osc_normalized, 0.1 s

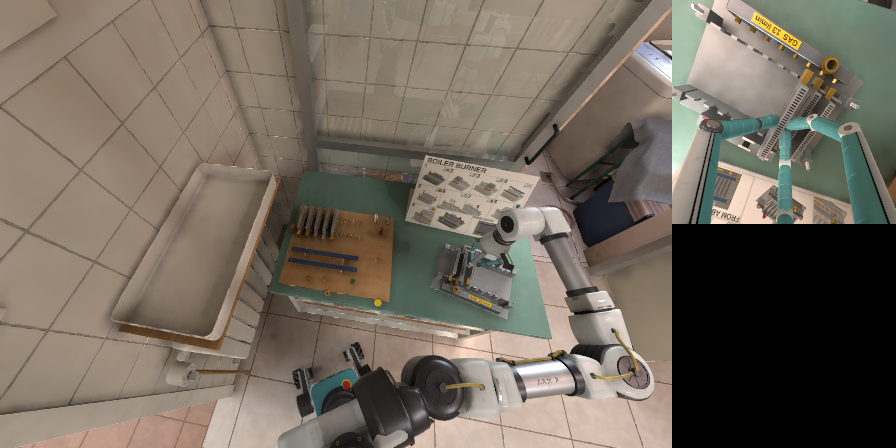R 293 -632 110, -2 -3 -100, 72 69 -4, 7, tips 0 -13 199, 5 6 198, -7 6 197. Base. Camera 155 -36 992, 47 -18 -86, -36 -93 -1

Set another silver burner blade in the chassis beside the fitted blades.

[0.000, 0.001, -0.025, 0.000, 0.000, 0.000, 1.00, 0.000, 0.000, 0.000, 0.011, 0.005, 0.005, -0.009, 0.005, 0.001, 0.000, 0.000, 0.000]
